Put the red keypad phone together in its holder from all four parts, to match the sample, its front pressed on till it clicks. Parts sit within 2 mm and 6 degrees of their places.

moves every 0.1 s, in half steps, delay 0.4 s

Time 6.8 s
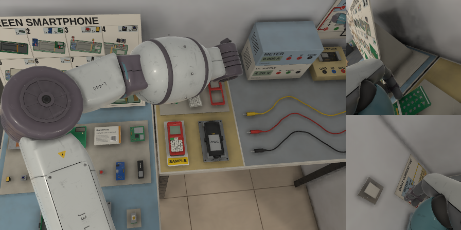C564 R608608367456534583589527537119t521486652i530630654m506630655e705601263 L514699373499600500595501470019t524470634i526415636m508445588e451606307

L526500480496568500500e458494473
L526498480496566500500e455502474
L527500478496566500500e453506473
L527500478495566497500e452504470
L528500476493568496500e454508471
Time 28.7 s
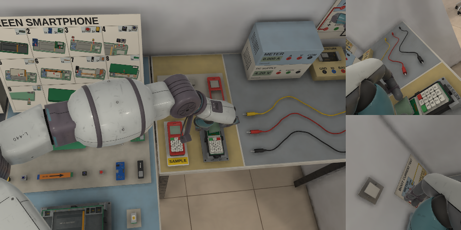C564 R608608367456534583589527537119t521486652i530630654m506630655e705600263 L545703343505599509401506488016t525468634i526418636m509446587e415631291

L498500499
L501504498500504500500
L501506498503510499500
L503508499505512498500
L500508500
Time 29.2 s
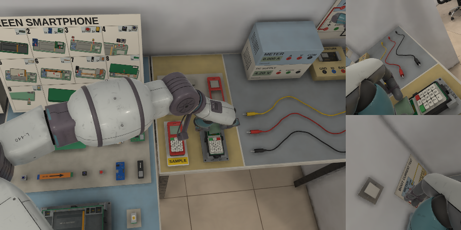C564 R608608367456534583589527537119t521486652i530630654m506630655e705600263 L545703342507600507401508492016t525468634i526418636m509446587e415633291

L500508500503504499500
L500508500
L498506499500500500500t499497498
L497504496
L497502496497500501500
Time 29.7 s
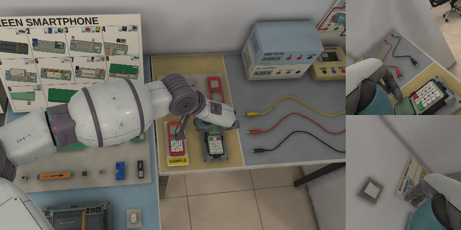C564 R608608367456534583589527537119t521486652i530630654m506630655e705600263 L545705342508599509400509498016t525468634i526418636m509446587e415636291

L500502500494500503500
L502502501493500505500
hold
L500500500
hold
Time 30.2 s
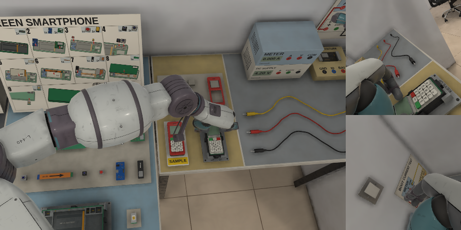C564 R608608367456534583589527537119t521486652i530630654m506630655e705600263 L545706341508599509400508499015t524467633i526417636m509446587e414637291

hold
Lt499499500i500502499
Lt500499500i500501500
Lt500501500i500499500
hold
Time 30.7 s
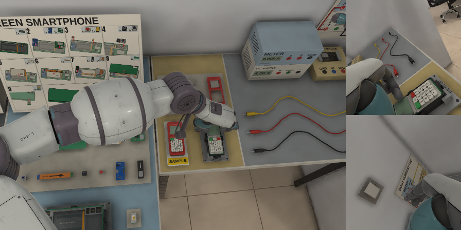C564 R608608367456534583589527537119t521486652i530630654m506630655e705600263 L545706341506600505400506499015t524467633i526417636m509446587e416637292

Lt500502500i500498500
Lt500502500i500498500
Lt500505501i499496500
Lt500504500i499496500
hold
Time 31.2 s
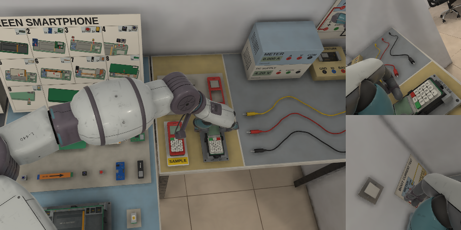C564 R608608367456534583589527537119t521486652i530630654m506630655e705600263 L545706341506600506400506499016t524468633i525417636m509446587e416637292

Li500499500
hold
Lt500499500
hold
hold
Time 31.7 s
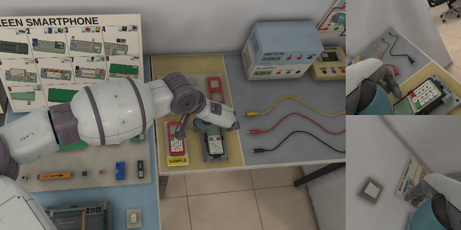C564 R608608367456534583589527537119t521486652i530630654m506630655e705600263 L545706341506600506400506499024t524473633i525412636m509446587e416637292

L500496500t500504500i499496499m500500503
L501490503t500505502i499495500m500500504
L502480513t500504501m500500505e505484503
L504472527499498502500
L508472549496496503500m500500502
L510480566496496503500
L512486581498496504500e546500538
L512492590497496505500e551500540
L512498592497496505500e554500540
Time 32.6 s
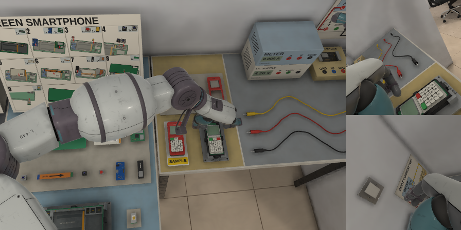C564 R608608367456534583589526537119t521486652i530630654m506630655e705599263 L545702344506600506400506498030t524476634i524407636m509446592e417634293

L513506591498496504500e555504538
L514514582498496504500
L510520571498496504500
L508514554500496504500
L504510536
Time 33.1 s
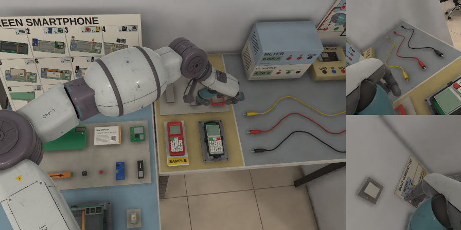C564 R608608367456534583589527537119t521486652i530630654m506630655e705600263 L548699364502600502400502495030t524477634i524407636m509446592e428635302

L502506517
hold
hold
hold
L500512500
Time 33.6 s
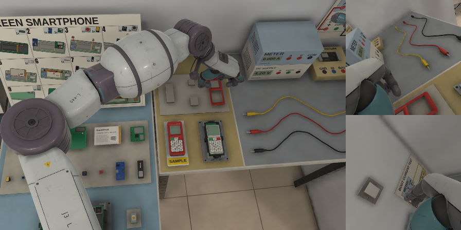C564 R608608367456534583589527537119t521486652i530630654m506630655e705600263 L550702381500600500400499492030t524477634i524407636m509446592e440638309

L499524502e498508499
L499532502e498512499
L499528502501500498500e496510498
L500522500e496510498
L500514500e498508499
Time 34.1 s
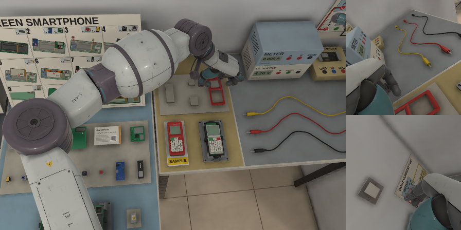C564 R608608367456534583589527537119t521486652i530630654m506630655e705600263 L551703381499600500400499492030t524477634i524407636m509446592e440639310

hold
L500502500
hold
hold
Lt500497499i501503499
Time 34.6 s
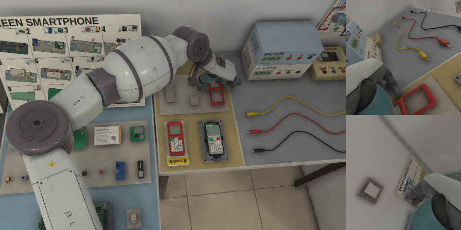C564 R608608367456534583589527537119t521486652i530630654m506630655e705600263 L550710382500600501400500492030t524477634i524407636m509446592e440641310

Lt500495499i501505499
hold
Lt500497500i500505500
Lt500499499i500502499
Lt500497499i500503499m500500498
L500498500t501496499i501503499m500500497
L500492500m500500496
L499480493
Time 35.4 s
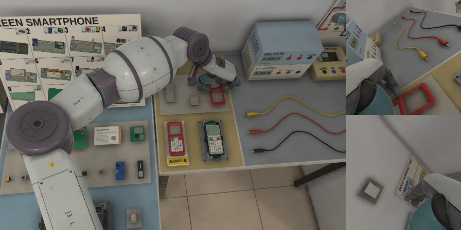C564 R608608367456534583589527537119t521486652i530630654m506630655e705600263 L550710382500600501400500492024t524473633i525411635m509446592e440642310

L498462478i500504499m500500498
L495454457
L493458435e463464476
L489472417e455464470
L487480405e448464461
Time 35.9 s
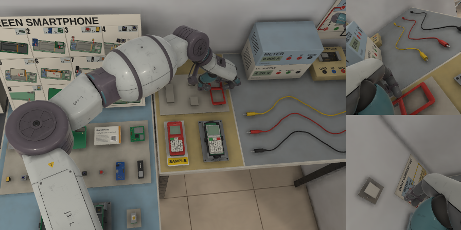C564 R608608367456534583589527537119t521486652i530630654m506630655e705600263 L550708381500600501400500492023t525472633i525411635m509446589e440641309

L488490399
L489500397
L489516400e459494467
L489518413e462492469
L492520430e475494475
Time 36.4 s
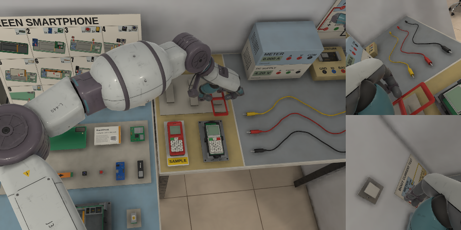C564 R608608367455534583589527537119t521486652i530630654m506630655e705601263 L548700364500600501400500492023t525472633i525412635m509446588e429632302

L495514450e482498484
L497508471e491496491
L498510486496500500500
hold
hold
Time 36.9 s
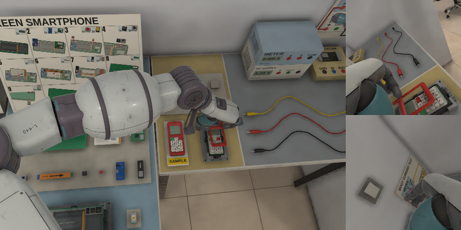C564 R608608367455534583589527537119t521486652i530630654m506630655e705600263 L546702340500600501400500492023t525472633i525412635m509446588e419629294

hold
L499508497505502498500
L497516496508504497500
L497516496507504499500
L500508500
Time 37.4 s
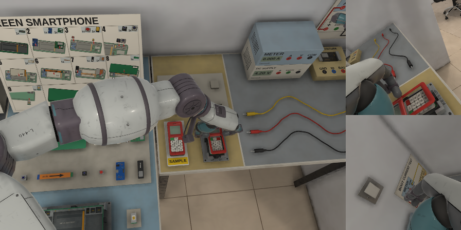C564 R608608367456534583589527537119t521486652i530630654m506630655e705600263 L545703337500600500400500491023t525472633i525412635m509446588e417629292

L500504500
L500504500t499496499
hold
hold
L500500500
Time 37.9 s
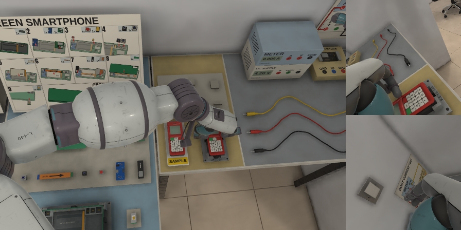C564 R608608367456534583589527537119t521486652i530630654m506630655e705600263 L545706336501600504400501494023t525472633i525412635m509446588e417630292

hold
hold
hold
Lt500497499
Lt500499500i500501500
Lt500501500i500499500
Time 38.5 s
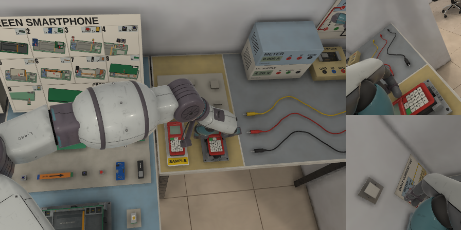C564 R608608367456534583589527537119t521486652i530630654m506630655e705600263 L545706336501600504400501494023t524472633i525412635m509446588e416631292

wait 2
Lt500502500i500498500
Lt500503500i500497500
Lt500503500
Lm500500502
L500496500m500500503
L500492500m500500504
Lt500499500m500500503
